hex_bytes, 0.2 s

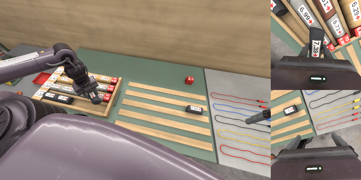R 486 396 89, 0 100 0, 90 0 -44, 110. L -258 541 316, 0 100 0, 82 0 58, 47. Base. Head 26 57. Camera 654, 0 84 54, 100 0 0

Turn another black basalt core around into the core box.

8008008008008008000008E26818047F87F951ABA6800800800800800
